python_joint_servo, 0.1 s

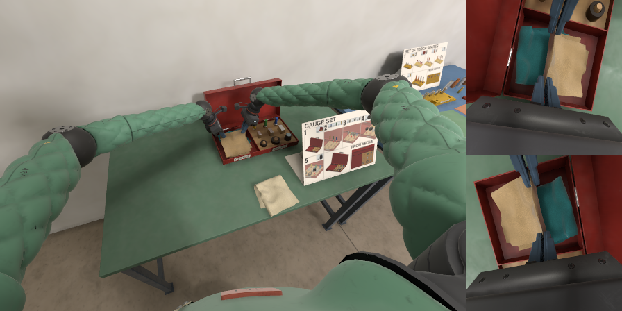R joints 79 40 -106 72 110 -55 -72, 905 -270 77, -1 36 -93, 100 9 2, 3. L joints 72 12 -97 66 92 -50 -36, 895 -160 77, 5 -45 -89, -100 -9 -2, 4. Torso joints 890. Base. Head -14 49. Camera 145 -23 795, 63 -16 -76, -25 -97 0
right.servo_j([1.372, 0.697, -1.849, 1.258, 1.913, -0.966, -1.263])
right.gripper.move(0.003)
left.servo_j([1.260, 0.203, -1.688, 1.147, 1.612, -0.869, -0.620])
left.gripper.move(0.004)
torso.move(0.890)
base.move(0.000, 0.000, 0.000)
head.move(-0.249, 0.849)

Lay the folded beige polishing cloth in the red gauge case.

right.servo_j([1.357, 0.676, -1.847, 1.224, 1.897, -0.947, -1.263])
right.gripper.move(0.002)
left.servo_j([1.248, 0.187, -1.689, 1.108, 1.599, -0.861, -0.636])
left.gripper.move(0.002)
